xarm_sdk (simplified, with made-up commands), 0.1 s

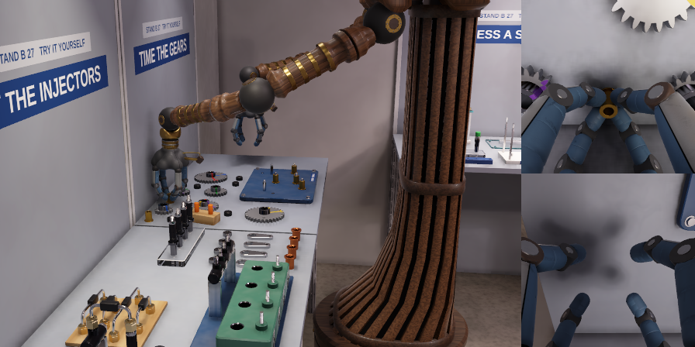R 616 -370 109, 0 0 -100, 70 71 0, 79, tips 0 -49 179, 50 0 179, 0 50 179, -50 0 179. L 814 173 29, 5 0 -100, -71 70 -4, 15, tips 0 18 178, 17 0 177, 0 -17 178, -18 0 177. Base. Camera 163 2208 742, 15 -95 -29, -99 -15 0
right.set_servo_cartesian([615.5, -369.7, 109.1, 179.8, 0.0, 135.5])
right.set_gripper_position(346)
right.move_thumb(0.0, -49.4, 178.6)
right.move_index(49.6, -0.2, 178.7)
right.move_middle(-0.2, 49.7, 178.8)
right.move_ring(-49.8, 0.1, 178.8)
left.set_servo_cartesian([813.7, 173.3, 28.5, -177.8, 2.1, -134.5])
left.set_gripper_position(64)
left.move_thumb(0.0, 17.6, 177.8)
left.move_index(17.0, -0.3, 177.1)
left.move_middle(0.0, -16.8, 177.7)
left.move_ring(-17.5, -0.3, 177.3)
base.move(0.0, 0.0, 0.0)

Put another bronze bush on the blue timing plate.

right.set_servo_cartesian([615.4, -369.6, 109.3, 179.8, 0.0, 135.5])
right.set_gripper_position(347)
right.move_thumb(0.0, -49.4, 178.4)
right.move_index(50.1, -0.4, 178.6)
right.move_middle(-0.4, 50.2, 178.7)
right.move_ring(-49.3, 0.3, 179.0)
left.set_servo_cartesian([813.9, 173.3, 44.5, -177.8, 2.1, -134.5])
left.set_gripper_position(0)
left.move_thumb(0.0, 2.1, 168.5)
left.move_index(-5.0, -0.3, 163.1)
left.move_middle(0.0, 7.2, 162.7)
left.move_ring(4.9, -0.3, 162.9)
base.move(0.1, 0.1, 0.0)
